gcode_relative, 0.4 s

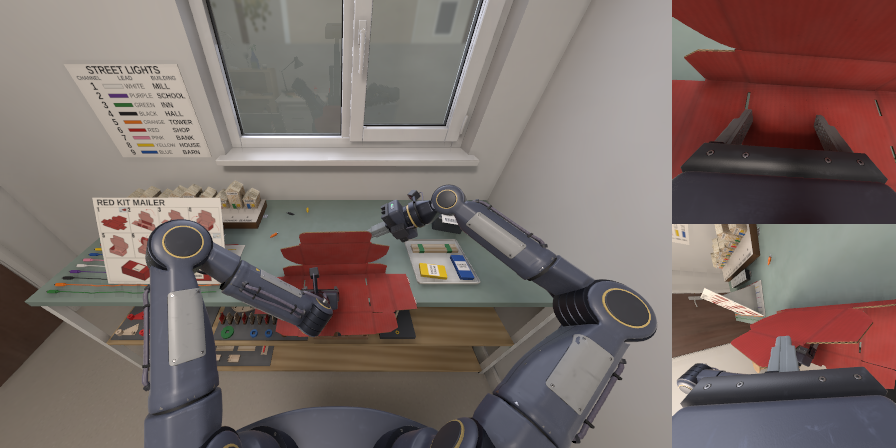R 526 -95 977, 15 77 -62, 0 -63 -78, 0. L 487 50 758, 75 0 -66, 0 -100 0, 90. Base. Head 0 40. Camera 56 -1 1412, 76 0 -64, 0 -100 0

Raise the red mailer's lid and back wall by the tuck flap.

T1 G91 G1 X-71.0 Y4.4 Z-24.1 A-2.4 B0.5 C0.4 S1.3
